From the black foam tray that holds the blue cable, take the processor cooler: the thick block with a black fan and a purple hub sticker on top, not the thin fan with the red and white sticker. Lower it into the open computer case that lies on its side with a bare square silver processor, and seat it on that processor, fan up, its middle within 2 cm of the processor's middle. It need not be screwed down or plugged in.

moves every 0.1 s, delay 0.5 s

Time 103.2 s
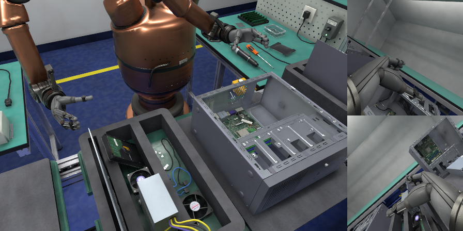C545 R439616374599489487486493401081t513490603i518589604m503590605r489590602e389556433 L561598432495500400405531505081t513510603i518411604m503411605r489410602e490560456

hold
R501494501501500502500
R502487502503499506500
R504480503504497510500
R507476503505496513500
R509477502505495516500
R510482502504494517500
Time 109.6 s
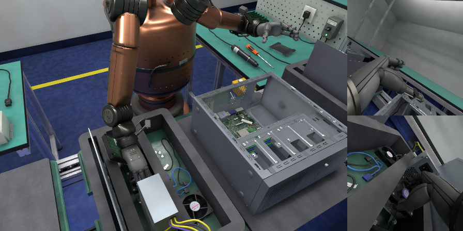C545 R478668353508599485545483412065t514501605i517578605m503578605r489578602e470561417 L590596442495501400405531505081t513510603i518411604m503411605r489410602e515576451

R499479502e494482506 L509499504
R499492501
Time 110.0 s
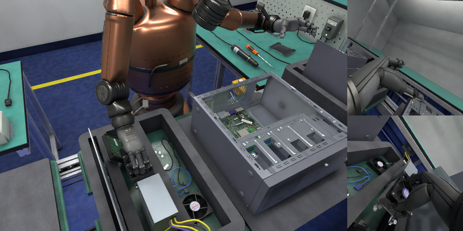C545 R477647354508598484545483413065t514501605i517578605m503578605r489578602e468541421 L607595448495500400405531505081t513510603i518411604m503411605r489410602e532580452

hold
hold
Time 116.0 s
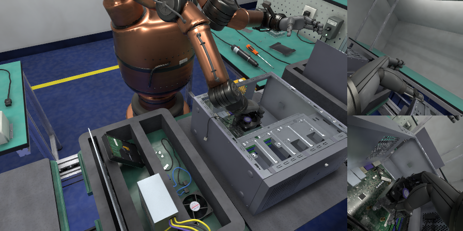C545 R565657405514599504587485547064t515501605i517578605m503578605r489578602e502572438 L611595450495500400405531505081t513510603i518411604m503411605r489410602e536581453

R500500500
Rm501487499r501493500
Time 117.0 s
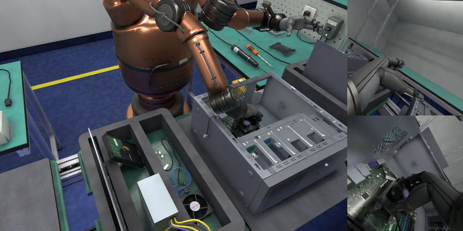C545 R566662406514599504586485549064t515501605i517578605m503578605r489578602e501578438 L611595450495500400405531505081t513510603i518411604m503411605r489410602e536581453

R499473500t499492498i500505499m500503500
R498464500499500499500i500502500
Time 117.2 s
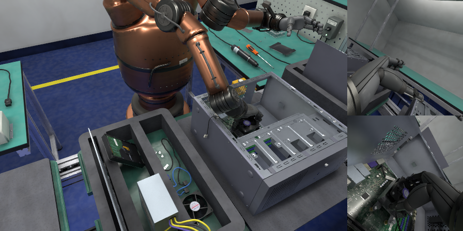C545 R566662406514599504586485549065t515501605i517578605m503578605r489578602e501578438 L611595450495500400405531505081t513510603i518411604m503411605r489410602e536581453

R495456500497502497500t500499500
R490452500494504496500t500502501e502440511
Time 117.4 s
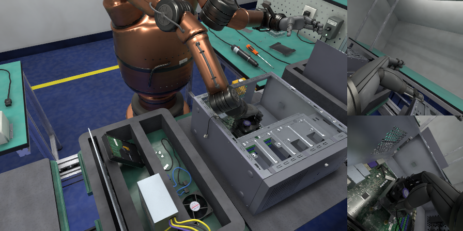C545 R566662405514599504586485549070t514499605i517582606m503581606r489582603e501578438 L611595450495500400405531505081t513510603i518411604m503411605r489410602e536581453

R485452501491506494500e497436514
R481456502489507492500e490439514
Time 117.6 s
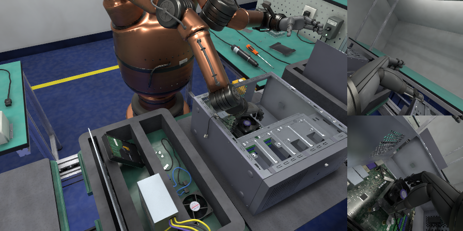C545 R566659405514599504586485549081t513493604i518585605m503588606r489588602e502575439 L611595450495500400405531505081t513510603i518411604m503411605r489410602e536581453

R480461502489508491500e485446513
R481465502489508491500e484454512
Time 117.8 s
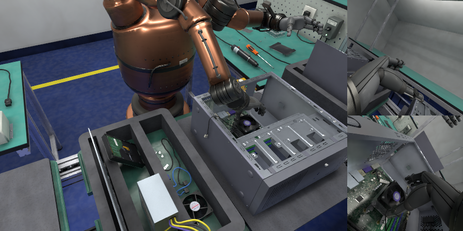C545 R566652405515599504586485549081t512489603i518589604m503588606r489588602e503567439 L611595450495500400405531505081t513510603i518411604m503411605r489410602e536581453

R484472502491506493500
R488479502494504496500
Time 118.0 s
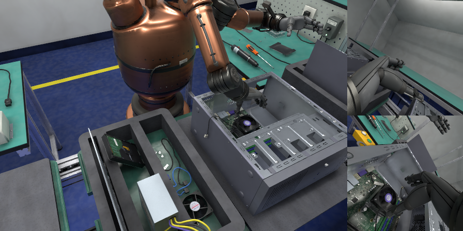C545 R564642405518598499587484547081t512489603i518588605m503588606r489588602e503554441 L611595450495500400405531505081t513510603i518411604m503411605r489410602e536581453

R494489500497502498500
hold
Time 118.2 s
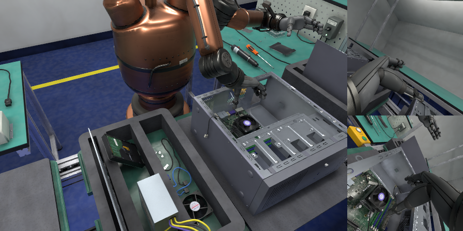C545 R560632405524597490588482544081t512490604i518588605m503588606r489588602e501540444 L611595450495500400405531505081t513510603i518411604m503411605r489410602e536581453

R500500500
hold
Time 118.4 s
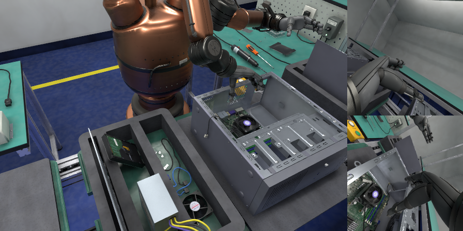C545 R557624405530593481589479540081t512491604i518588605m503588606r489588602e498530447 L611594450495500400405531505081t513510603i518411604m503411605r489410602e536581453

hold
hold
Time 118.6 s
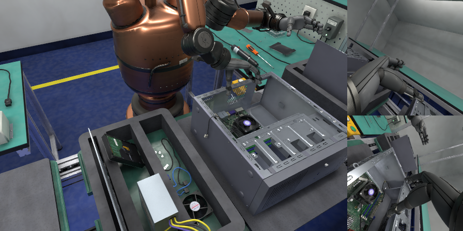C545 R554619405533591475590478538081t512491604i518587605m503588606r489588602e495525449 L611595450495500400405531505081t513510603i518411604m503411605r489410602e536581453

hold
hold
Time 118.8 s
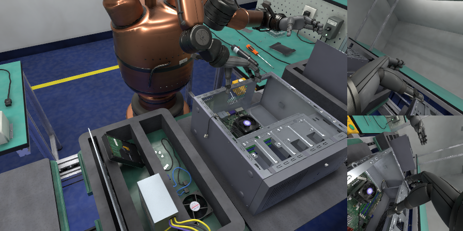C545 R554618405533591474590478538081t512491604i518587605m503588606r489588602e495524449 L611595450495500400405531505081t513510603i518411604m503411605r489410602e536581453

hold
hold
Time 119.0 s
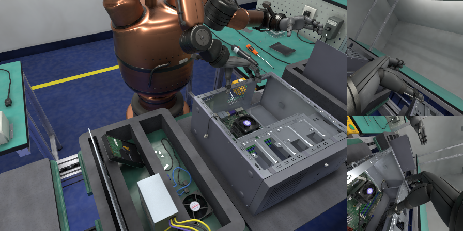C545 R554618405533591474590478538081t512491604i518587605m503588606r489588602e495524449 L611595450495500400405531505081t513510603i518411604m503411605r489410602e536581453

hold
hold
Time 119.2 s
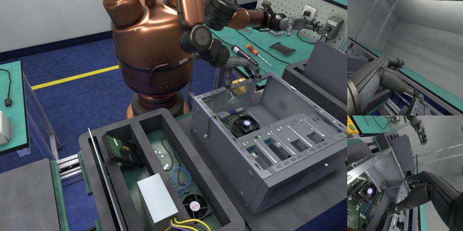C545 R554618405533591474590478538081t512491604i518587605m503588606r489588602e495524449 L611595450495500400405531505081t513510603i518411604m503411605r489410602e536581453

hold
hold
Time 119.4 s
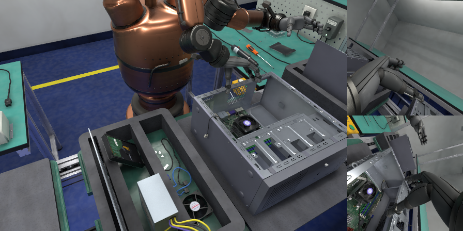C545 R554618405533591474590478538081t512491604i518587605m503588606r489588602e495524449 L611595450495500400405531505081t513510603i518411604m503411605r489410602e536581453

hold
hold
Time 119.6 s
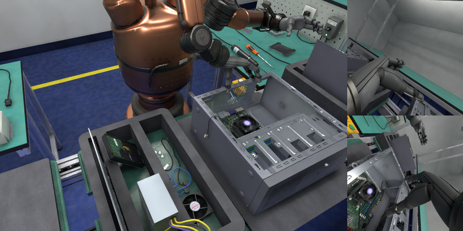C545 R554618405533591474590478538081t512491604i518587605m503588606r489588602e495524449 L611595450495500400405531505081t513510603i518411604m503411605r489410602e536581453

done
